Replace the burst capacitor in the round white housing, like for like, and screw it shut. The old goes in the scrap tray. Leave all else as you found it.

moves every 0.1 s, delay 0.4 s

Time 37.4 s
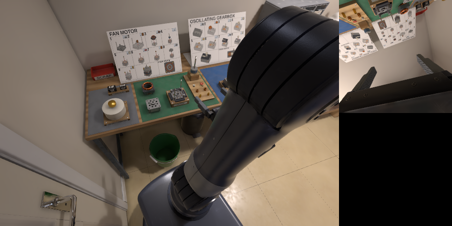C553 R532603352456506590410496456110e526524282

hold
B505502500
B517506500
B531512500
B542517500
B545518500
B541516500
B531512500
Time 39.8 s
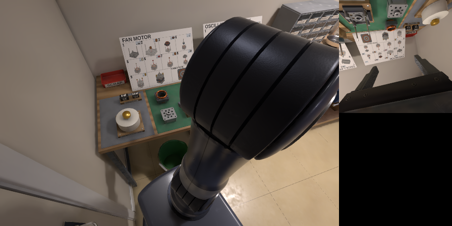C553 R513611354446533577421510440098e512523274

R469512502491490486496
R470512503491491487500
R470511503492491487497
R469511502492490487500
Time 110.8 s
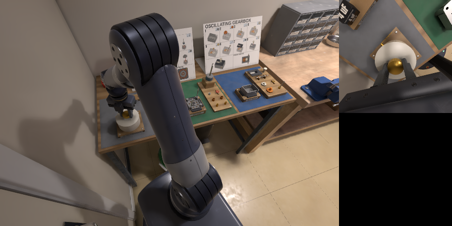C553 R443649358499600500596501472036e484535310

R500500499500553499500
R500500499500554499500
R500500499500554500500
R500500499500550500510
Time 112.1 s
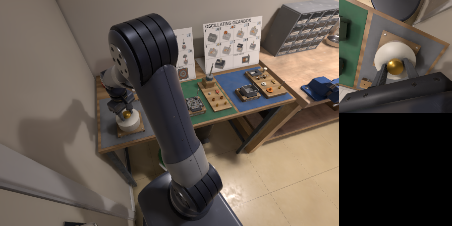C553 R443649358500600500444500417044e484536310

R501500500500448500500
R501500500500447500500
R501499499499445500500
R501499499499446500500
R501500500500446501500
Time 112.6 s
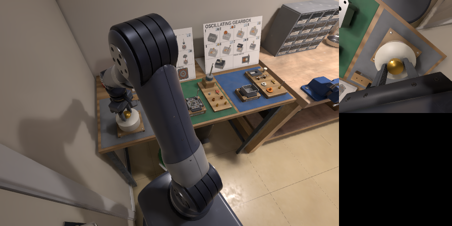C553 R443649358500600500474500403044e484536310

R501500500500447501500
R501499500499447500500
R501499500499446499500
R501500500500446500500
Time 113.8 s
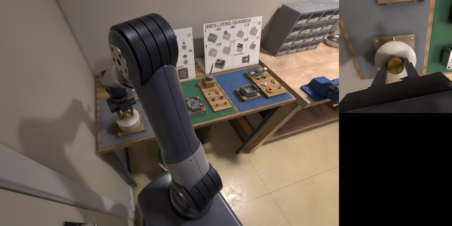C553 R443649358500600500582500558044e484536310

R501499500500447501500
R501500499500447500500
R500500499500447500500
R500499499500445500500
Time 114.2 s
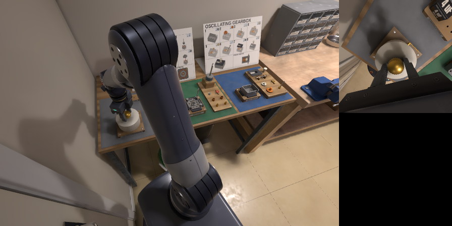C553 R443649358500600500514500599044e484536310

R501499500499446500500
R501499500499446500500
R501500500500451500500
R501500500500469500500
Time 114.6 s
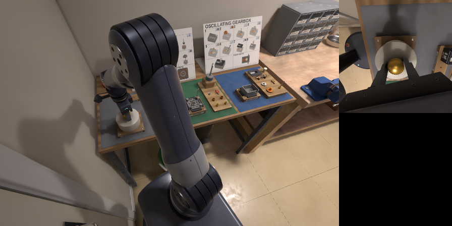C553 R443649358500600500447500585044e484535310

R501499500500489500500
hold
R501499499500500500483
hold
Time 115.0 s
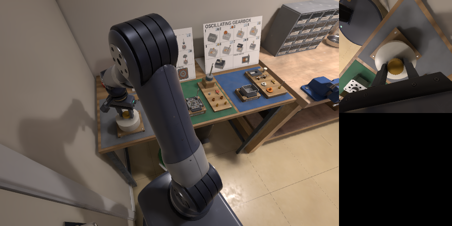C553 R443649358500600500401500511044e484536310

hold
R501500500
hold
hold
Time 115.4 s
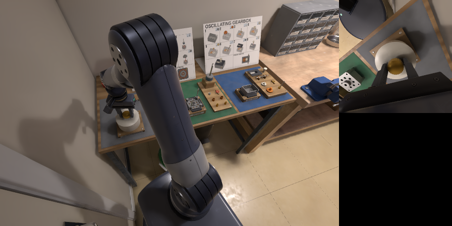C553 R443649358500600499400500501038e484536310

R501500500501523500500
R501500500501545500500
R501500500501552500500
R501500500501552500500
R501500500501553500500
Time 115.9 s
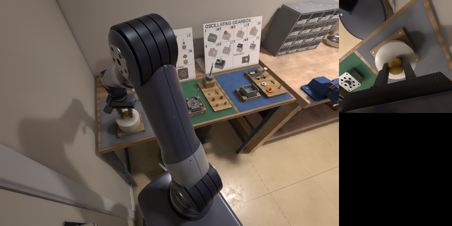C553 R443649358500600500400500505036e484536310

R501500500501553500500
R501500500501554500500
R501500499501554500500
R501500499502553500500
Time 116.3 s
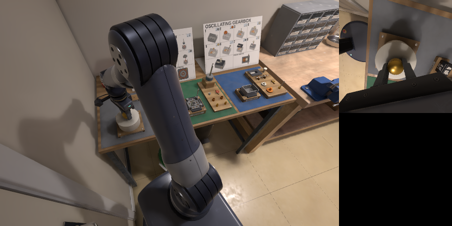C553 R443649358500600499434501575036e484536310

R501500499502552500500
R501500499501553500500
R501500499501553499500
R501500499501553499500
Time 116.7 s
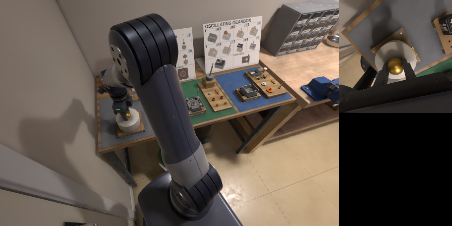C553 R442649358500600499499501600036e484536310

R501500499501553499500
R501500499501552499500
R501500499500553499500
R501500498500553499500
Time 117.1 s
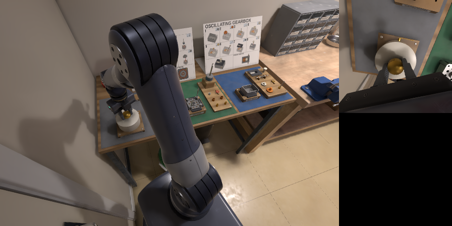C553 R442649358499600500578500562036e484536310

R501500498500553499500
R501500498500552499500
R501500498500553499500
R500500498500554499500
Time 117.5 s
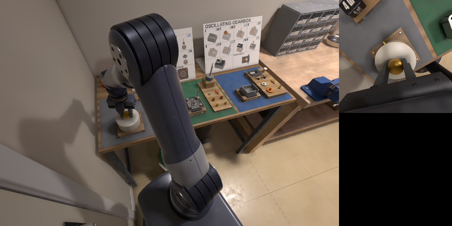C553 R443649358499600500599501487036e484536310

R500500499500552500500
R500500499500542500500
R500500499500532500500
R500500499500529500500
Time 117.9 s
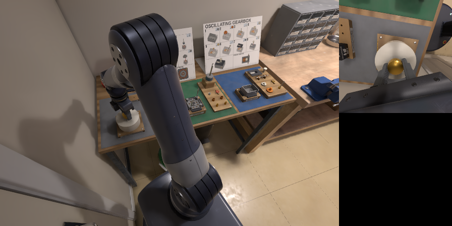C553 R443649358500600500559500419036e484536310

R500500499500527500500
R500500499500518500500
hold
hold
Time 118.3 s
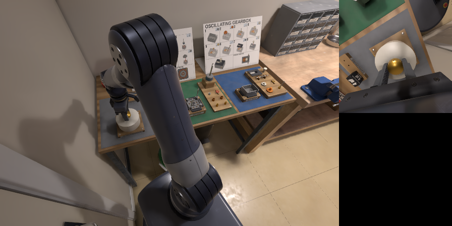C553 R443649358500600500505500400036e484536310

R502500499500503500513
hold
R501499500
hold
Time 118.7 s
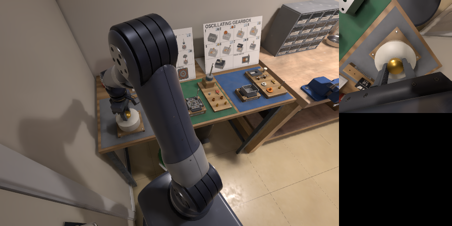C553 R442649358500600500486500401037e484536310

R501497500500500500505
R501490499
R501480499500500500507
R501473499502500501500
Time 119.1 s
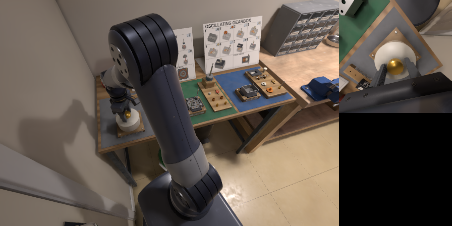C553 R443650358500600500484500401050e484536310

R503469498504500503505
R506466494507500507500
R508465491511500510505
R509464490513500511500
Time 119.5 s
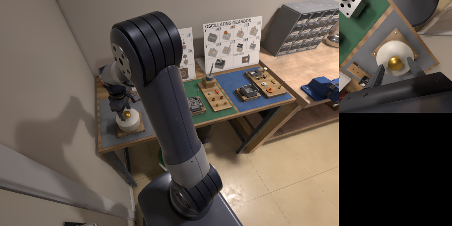C553 R443645358500600500484500401062e486534308

R508466491512500510503
R506474493509500508500
R505481495507500505500
R503491498503500502500
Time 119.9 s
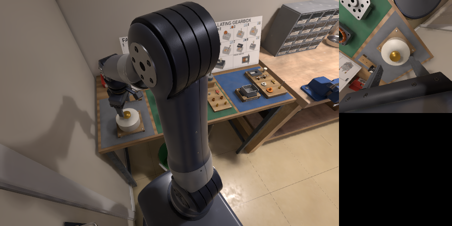C553 R445629355488598513483511402072e496527296

hold
hold
R500500500
hold
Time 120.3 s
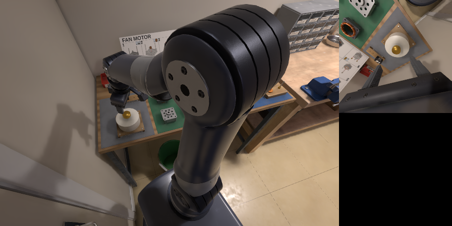C553 R447619352478594526481522404075e508524282

hold
hold
hold
hold
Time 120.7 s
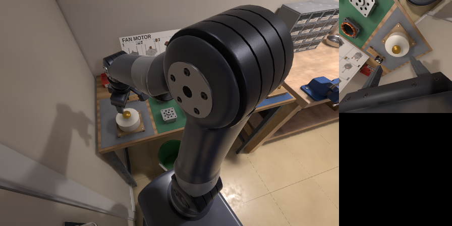C553 R447619352478594526481522404075e508523281

hold
hold
hold
hold
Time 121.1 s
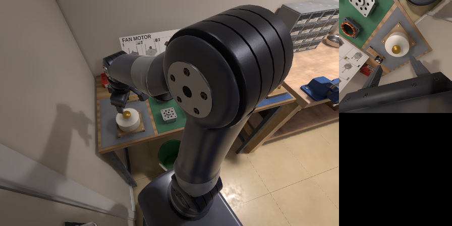C553 R447619352478594526481522404075e508523281

hold
hold
hold
hold
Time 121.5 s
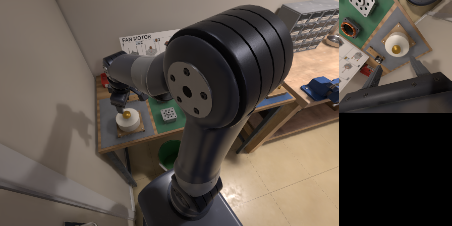C553 R447619352478594526481522404075e508523281

done
